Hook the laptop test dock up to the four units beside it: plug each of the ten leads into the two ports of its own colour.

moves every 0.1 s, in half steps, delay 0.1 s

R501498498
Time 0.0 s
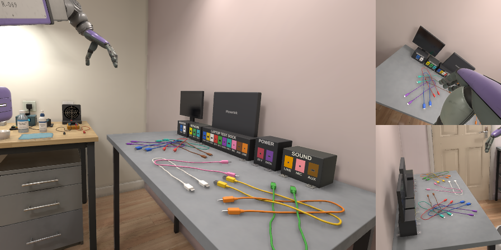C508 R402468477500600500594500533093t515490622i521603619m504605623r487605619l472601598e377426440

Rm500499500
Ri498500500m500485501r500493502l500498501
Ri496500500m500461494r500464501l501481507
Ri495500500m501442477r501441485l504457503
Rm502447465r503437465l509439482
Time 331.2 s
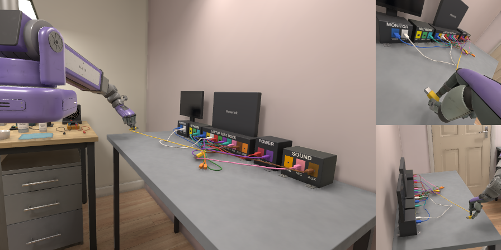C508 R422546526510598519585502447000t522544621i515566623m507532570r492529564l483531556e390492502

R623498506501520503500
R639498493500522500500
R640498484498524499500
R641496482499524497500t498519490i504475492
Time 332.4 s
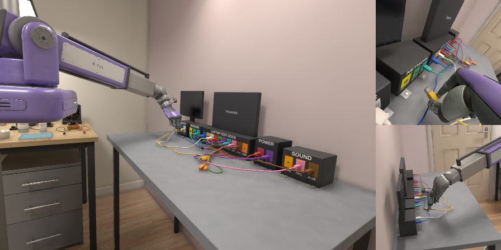C508 R489546523517598513559501419000t522542621i515564622m507532570r492529564l483531556e448492515

R502498497t493508497i501491498
hold
R499498497498500499500
Rt499509496
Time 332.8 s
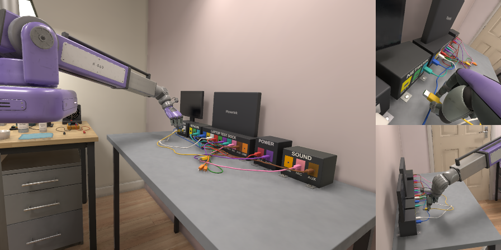C508 R490546522517598513558500419000t517541622i515565623m507532570r492529564l483531556e450492515

hold
hold
R512500507502504501500
R523502517502506504500
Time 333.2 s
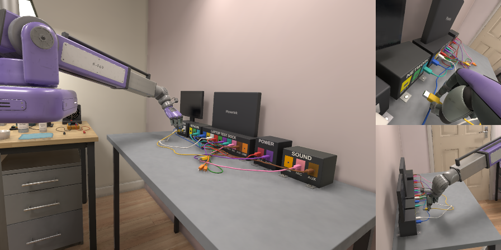C508 R490546523517598512558500419000t516541622i515565623m507532570r492529564l483531556e449493515

R530504524503508507500
R530504524502510508500
R528504520503508507500
R521502515502506504500
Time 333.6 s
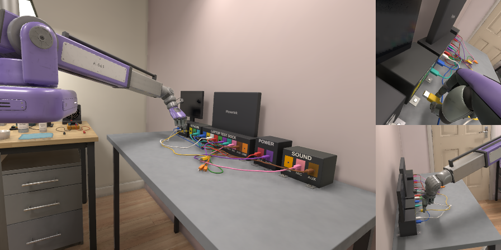C508 R495547527514598513553503415000t516540622i515565623m507532570r492529564l483531556e457493520

R514500508
R508498505502502501500
R506498501
R506496501
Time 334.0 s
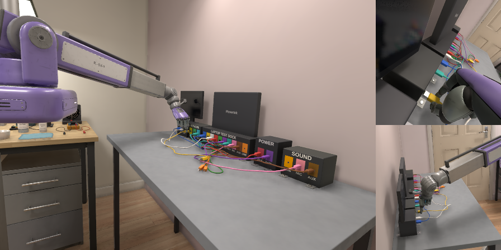C508 R498548530513598513551505414000t516540622i515565623m507532570r492529564l483531556e461493523

R506498501
R506498501t501511496i502488498
Rt502513495i502485497
Rt504515493i503482495
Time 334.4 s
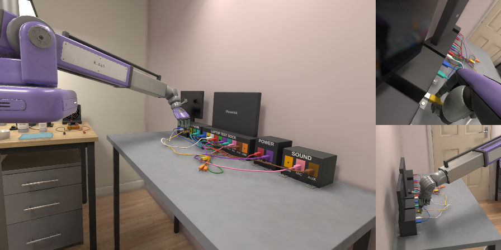C508 R499548530513598513551505414000t514541622i515566623m507532570r492529564l483531556e462493524

Rt505519492i503480495
Rt506521490i504478494
Rt506523488i504476492
Rt506524488
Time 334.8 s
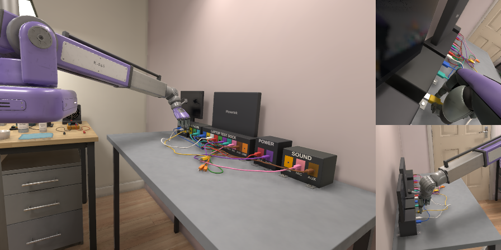C508 R499548530513598513551505414000t514541622i516564623m507532570r492529564l483531556e463493524

hold
hold
hold
hold
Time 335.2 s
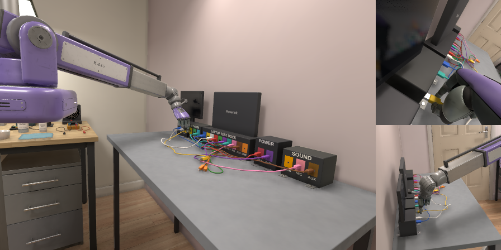C508 R499548530513598514551505414000t513541622i515564622m507532570r492529564l483531556e463493524

R500498500
Rt508523488
hold
hold
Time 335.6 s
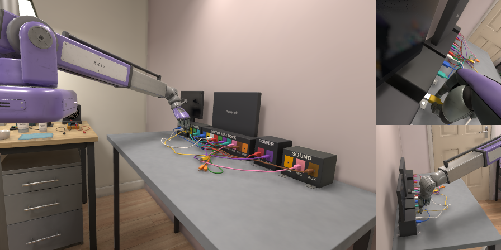C508 R499548530513598514551505414000t514541622i515564622m507532570r492529564l483531556e462493524

R498498496
R494498494
R494498491
R494498491t502516493i502484496
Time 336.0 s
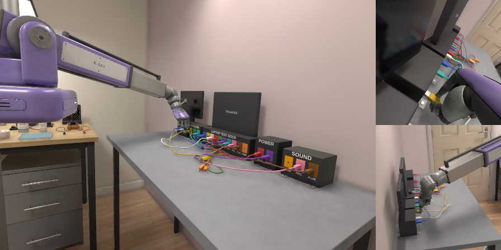C508 R498548530513598514551505414000t518541622i515564622m507532570r492529564l483531556e462493524

R495496492t499510496i501492498
Ri501491498
R499498497
Rt500509497
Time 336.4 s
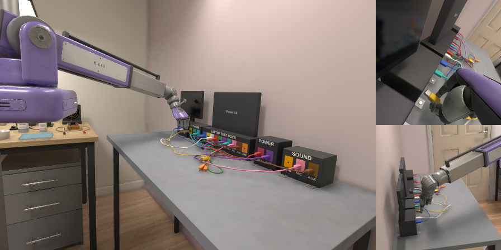C508 R498547529513598514551505414000t517541622i515566623m507532570r492529564l483531556e461493523

hold
hold
hold
R500496496
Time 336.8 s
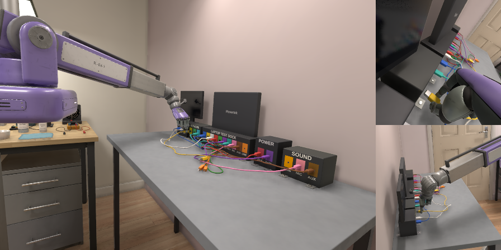C508 R498548529513598514551505414000t517540622i515565622m507532570r492529564l483531556e461493523

hold
hold
hold
hold
R498500499496492502500
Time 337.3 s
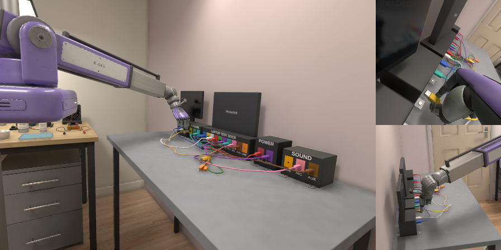C508 R498547528513598514551505414000t517540622i515565622m507532570r492529564l483531556e461493522

R498500499495486504500
R498500499495484504500
R500498500498488503500
R502498501499492502500
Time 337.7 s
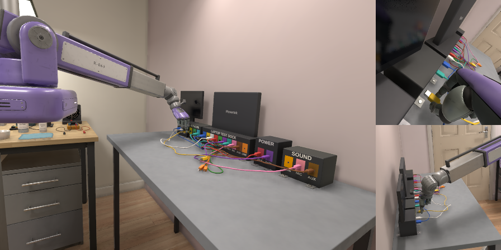C508 R498548529509599512558504419000t517540622i515565622m507532570r492529564l483531556e461493522

R506498501
R506498501
R506498501t499510496
R503498502
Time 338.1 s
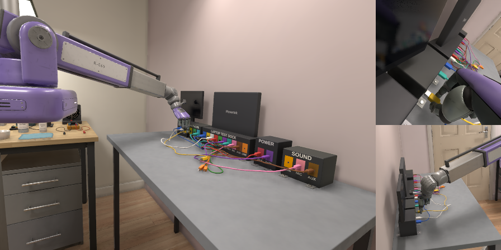C508 R499548529508599511560504420000t517540622i515565622m507532570r492529564l483531556e462493522

R503498502
hold
hold
R501498498
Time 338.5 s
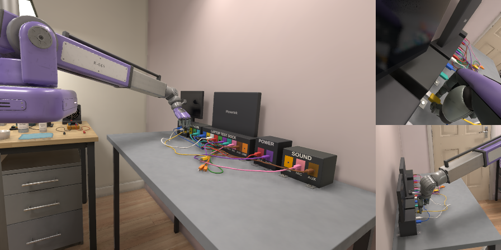C508 R499548530508599511560504420000t515540622i515565622m507532570r492529564l483531556e462493523

hold
hold
Rt502510496
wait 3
R499498497501500498500t502512495i502487497
R498498496509502489500t502513495
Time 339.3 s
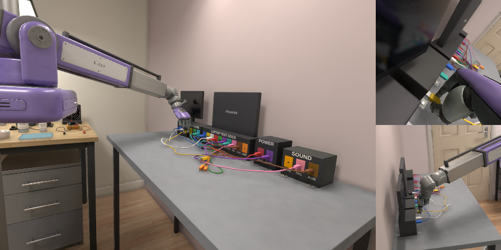C508 R499548530508599511560504420000t515540622i515565622m507532570r492529564l483531556e463493523

R496498495515502479500
R496498495520502475500
R498500496519502477500
R500500500514502485500
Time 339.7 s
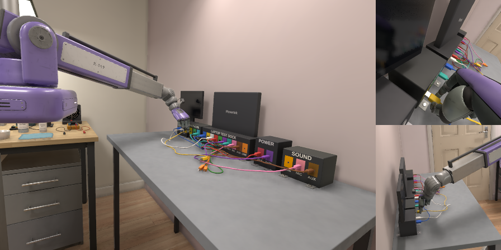C508 R499548530520596520560504420000t516541622i515565622m507532570r492529564l483531556e457494519

R504500505508502495500
R507498507t503516493i502483496
R509498508502502501500t504519491i503480495
R509498508502504501500t505522489i504476493
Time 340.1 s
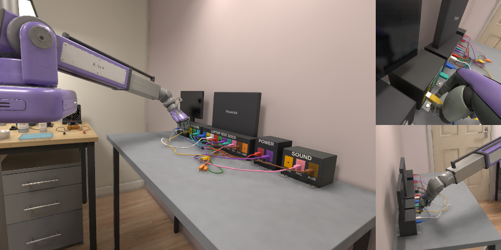C508 R500548530526593526559506419000t515541622i515565622m507532570r492529564l483531556e455496517

R511500509t505525487i504473491
R514500508500502500500t506527485i505470489
R514500508500502500500t506528484i502467487
R513498513t504529483i494469488
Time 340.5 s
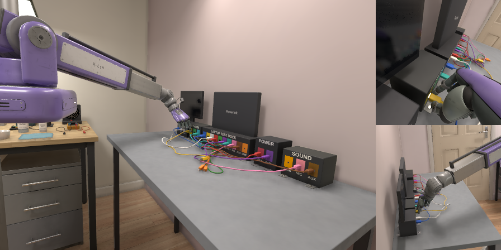C508 R501548531526593525556506417000t515542621i527565623m507533570r492529564l483531556e457496518

R511500509500500500500i500467487
hold
hold
hold
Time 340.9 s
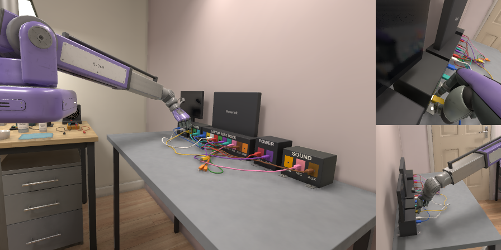C508 R503548532527593524555506417000t509543620i516566623m506533570r492529564l483531556e458496520

R502502501t510522488i504471490
R499502497t509519491i503475493
R496502495t508517492i503478494
R494502491t507516493i503480495
Rt505515494i502482496
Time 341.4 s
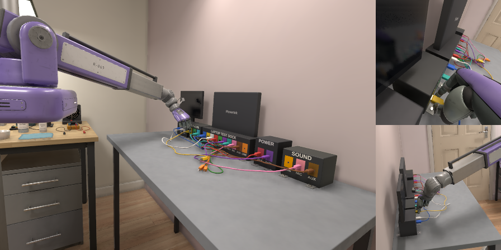C508 R502548532527593525555506417000t510542621i516566623m506533570r492529564l483531556e458496519

R496500495t503514494i501484496
Rt502514494
Rt501514494i501486496
Rt501513495i501486497
Rt501507498i501493499
R498500499t501500500i501500500r500500501
Ri500501500r500500501
R501500498t500499500r500500499
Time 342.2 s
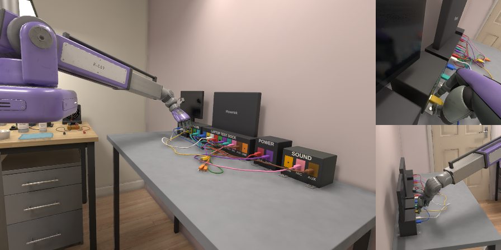C508 R502548531527593525556506417000t512540622i517566623m507533570r492529564l483531556e457495519

Ri499500500r500500499
R501498498t500499500i500501500
R495486497t500496499i500504500
R489466491t500495499i500505500
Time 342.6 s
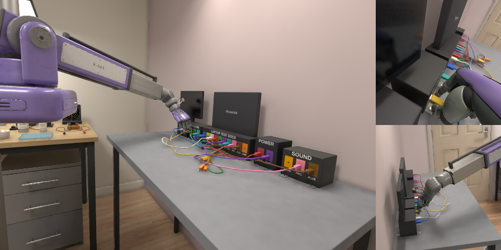C508 R502548531527593525556506417000t512538622i517567623m507532570r492529564l483531556e458496519

R479454473500496500500t500496500i500503500m500500501r500500501
R471456444499488502500t502494501i499500500m500500503r499500503l500500502
R478468422499478502500i499498500m500501511r499501510l499500507
R503482412499470502500i499497500m500501509l499500511
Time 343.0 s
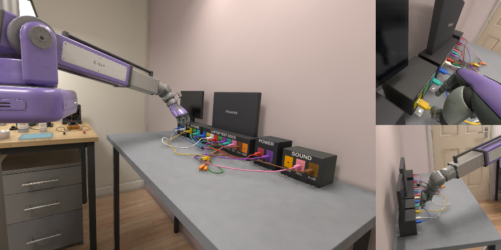C508 R498540524525593526560506420004t513533622i516571623m507532572r492529566l483531557e454489513

R523492411496464502500t502498500i499496500m500503511r500501506l500500506
R533496412496460502500r500502505l500501507
R537498415496460502500m499503506r500501503l500501505
R537498417497462501500i500499500l500500504
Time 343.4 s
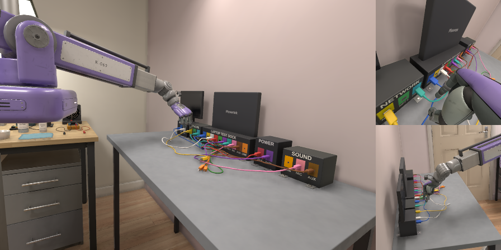C508 R502539507516594529578506438006t515530622i515567623m507535584r492530576l482531567e454486490

R537498417497462501500r500501501l500501502
R537498417497462501500m500500501l500501502
R539500416496460500500
R539500416496460500500
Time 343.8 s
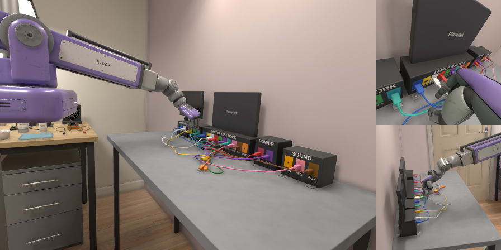C508 R509539491506595530592506462006t515530622i515566623m506536586r492532578l482532570e460486469

R537498417496462500500
R539498416496462500500
R537498417497460498500
R537500417497460498500
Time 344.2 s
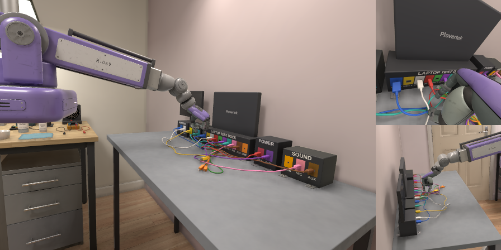C508 R517539474498596528599505488006t515530622i515566623m506536586r492532578l482532570e467485449

R537500417496460500500
R539500418496460500500
R539498418497460498500
R536498419495460497500
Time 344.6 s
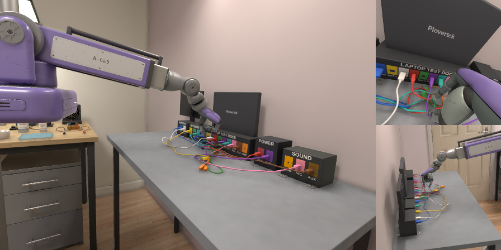C508 R524539457491597525599505515006t515530622i515566623m506536586r492532578l482532570e477485431

R536498419495460497500
R536500419497460498500
R535500421497462498500
R532500430497466498500
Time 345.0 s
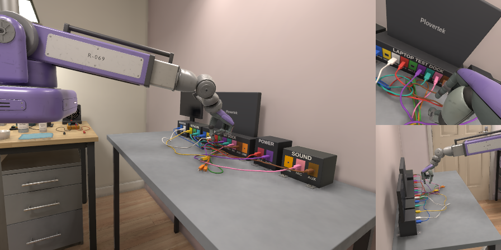C508 R531539441487597519591504542006t515530622i515566623m506536586r492532578l482532570e488486415

R524498442497472498500
R519498455498478499500
R511498471498486499500
R506500487
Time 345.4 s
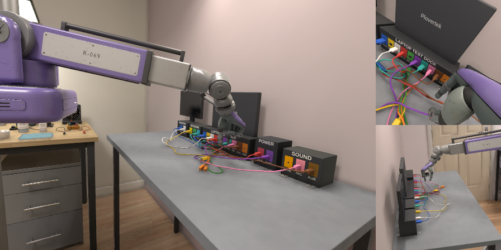C508 R536539430485598515582504558006t515530622i515566623m506536586r492532578l482532570e498486403

hold
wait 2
R498498499
R498498496t500502500i500498500
R494502482498504499500t500505500i501495499
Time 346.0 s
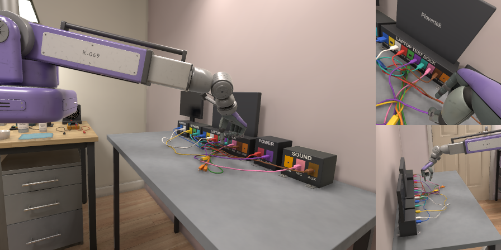C508 R537539429485598514581504559006t515530622i515566623m506536586r492532578l482532570e499486401

R490506463498508496500
R484510438497514493500t500505500
R479514421497518493500t500504500i499502501
R477516412494520494500t500504500i499504501
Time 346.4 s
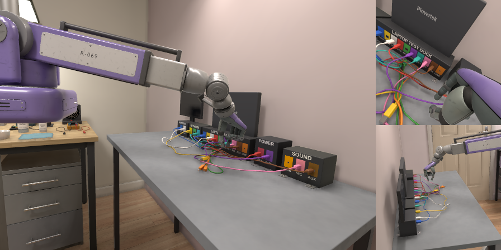C508 R535541420489598514585502553000t515535622i516561622m506536586r492532578l482532570e495487397

R477516415494520494500i499503501
R479514421494518494500t500501500i500498500
R482514430494516494500i501496499
R486512444495514497500i501495499
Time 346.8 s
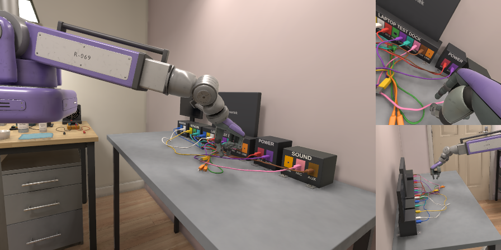C508 R530544404494599512591500541000t515538622i516563622m506536586r492532578l482532570e486489386

R489506460497510498500
R494502480i499503501
R498500492
hold
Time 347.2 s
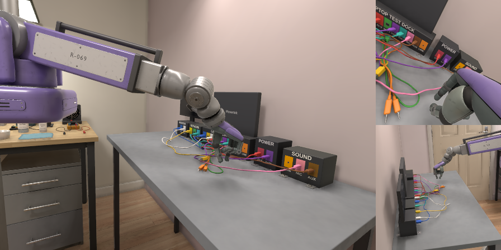C508 R529546397496599511593499536000t515538622i516562622m506536586r492532578l482532570e482491381

Ri500498500
R500498500498500499500i501496499
Ri501495499
hold
Ri499504501
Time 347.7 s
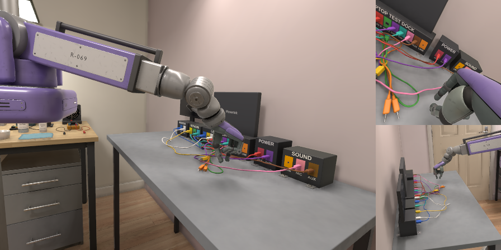C508 R529546397497599510593499536000t515538622i516560622m506536586r492532578l482532570e482490382

R498500499
Ri499504501
Ri500498500
Ri501496499
Ri501495499
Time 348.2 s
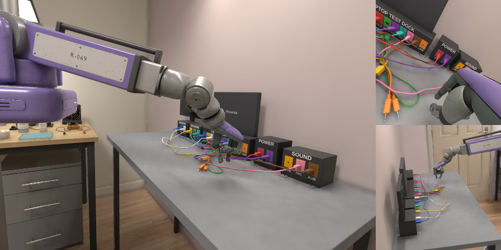C508 R529546397497599510593499536000t515538622i516563622m506536586r492532578l482532570e482491382

Rt500502499i500499500
R493504503t500501500i499508501
R490514505i499505501
R485522509i499500500
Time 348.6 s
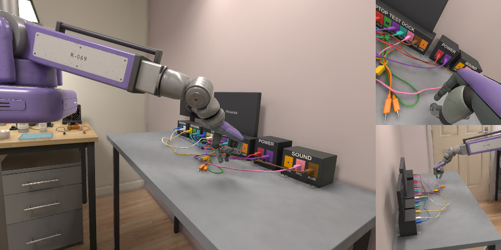C508 R528546397497599510593499536000t515539622i516561622m506536586r492532578l482532570e481491382

R482526510i500498500
R483528513i501496500
R486528515501500503500i501495499
R492526521
